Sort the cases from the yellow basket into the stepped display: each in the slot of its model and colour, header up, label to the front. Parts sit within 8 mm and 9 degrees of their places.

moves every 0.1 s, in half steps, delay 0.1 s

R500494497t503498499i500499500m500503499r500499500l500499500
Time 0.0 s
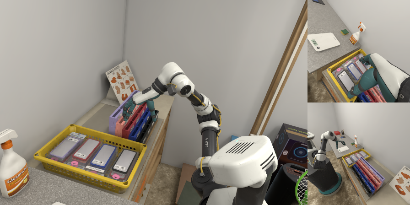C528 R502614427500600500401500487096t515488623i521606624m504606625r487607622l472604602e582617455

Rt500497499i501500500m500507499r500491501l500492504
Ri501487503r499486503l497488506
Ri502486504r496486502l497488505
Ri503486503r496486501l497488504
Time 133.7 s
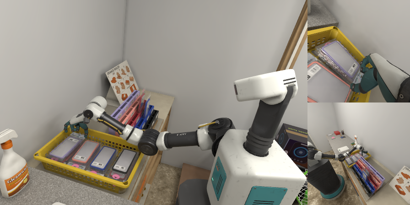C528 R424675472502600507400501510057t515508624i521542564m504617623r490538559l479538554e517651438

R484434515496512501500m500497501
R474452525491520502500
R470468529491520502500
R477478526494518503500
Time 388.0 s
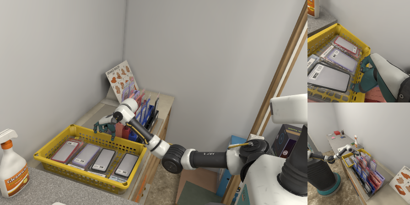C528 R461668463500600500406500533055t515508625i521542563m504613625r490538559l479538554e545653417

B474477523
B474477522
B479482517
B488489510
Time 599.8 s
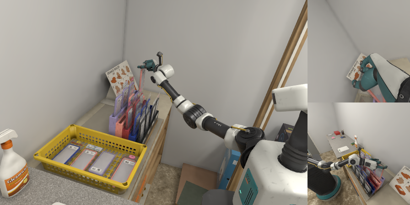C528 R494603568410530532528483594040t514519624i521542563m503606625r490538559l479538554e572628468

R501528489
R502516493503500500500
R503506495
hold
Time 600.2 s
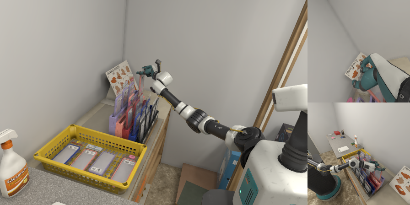C528 R494610567410529533528480594040t514519624i521542563m503606625r490538559l479538554e576633468

hold
hold
hold
R502496496
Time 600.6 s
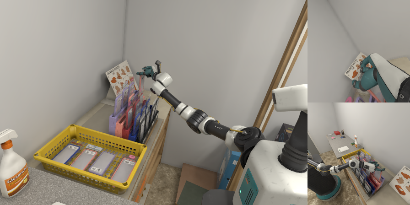C528 R494611567410529534528480594040t514519624i521542563m503606625r490538559l479538554e576634468

hold
hold
R503496497
hold
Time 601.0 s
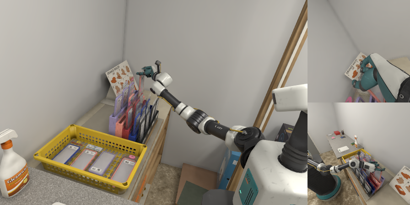C528 R493611567410529534528480594040t514519624i521542563m503606625r490538559l479538554e576634468

hold
hold
hold
R503494495
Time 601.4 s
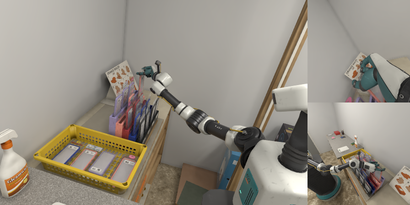C528 R493611567410529534528480594040t514519624i521542563m503606625r490538559l479538554e576634468

R505498493501500499500
R505502493
R503506495
R502506496
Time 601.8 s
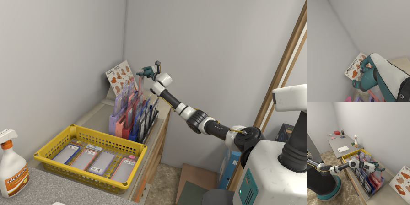C528 R494612566410529534528479594040t514519624i521542563m503606625r490538559l479538554e577634468

R502510496
R503508495
R502504490499500501500
R503500492
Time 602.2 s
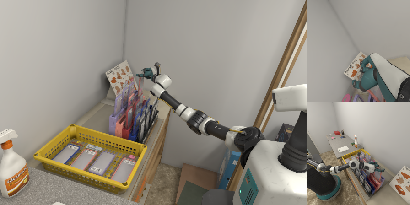C528 R493615566410529534528479594040t514519624i521542563m503606625r490538559l479538554e577635468

R506502497496500501500
R507504505494500503500
R505502506494500503500
R505504506494500503500
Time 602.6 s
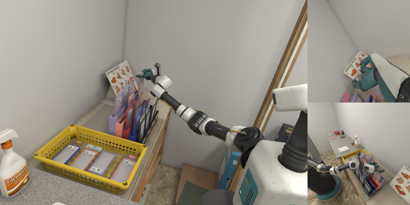C528 R494616566410529533529482594040t514519624i521542563m503606625r490538559l479538554e577635468

R505502506496500501500
R505502506494500500500
R505502503494500500500
R505504503496500501500
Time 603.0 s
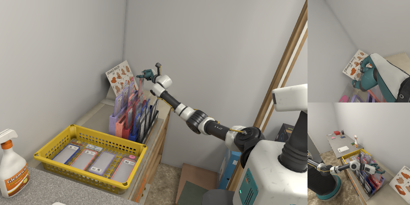C528 R494617569410529532529486595040t514519624i521542563m503606625r490538559l479538554e576634468

R505506503
R505506503499500501500
R504506499
R506506497
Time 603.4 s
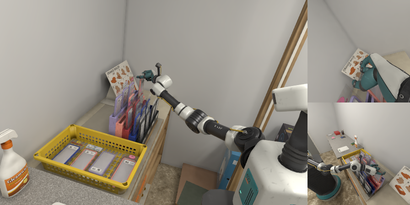C528 R494619570410530531529488595040t514519624i521542563m503606625r490538559l479538554e574633468

R506508495
R506506495
R506508495
R506508495
